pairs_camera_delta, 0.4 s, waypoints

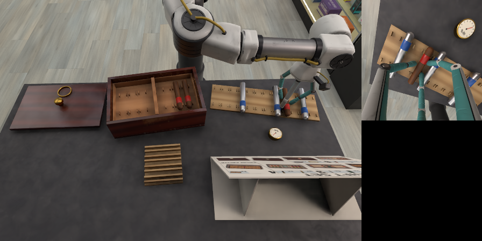R 391 -72 814, 1 53 85, -99 -12 9, 33, tips 0 -23 200, 20 11 199, -20 11 199. Base. Camera 1541, -2 -53 -85

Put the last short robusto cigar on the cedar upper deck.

position x=+0 y=+0 z=+0 rotation rx=-0.1 ry=+0.1 rz=+0.0 grip=-6 thumb thumb_x=+0 thumb_y=+2 thumb_z=+0 index index_x=-4 index_y=-2 index_z=-1 middle middle_x=+4 middle_y=-2 middle_z=-1 | base forward=+0 left=+0 turn_left=+0.0
